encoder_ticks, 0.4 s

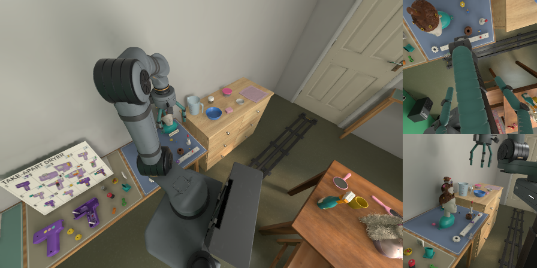R joints 16 52 2 115 -21 74 -88, 313 -291 443, 0 0 -100, 0 -100 0, 128. Torso joints 911. Base. Camera -31 100 978, 24 -56 -79, -92 -39 0
2224,2642,2071,3357,1813,2891,1043,128,911,0,0,2048

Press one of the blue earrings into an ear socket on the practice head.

2222,2679,2193,3395,1872,2706,1201,85,911,0,0,2048
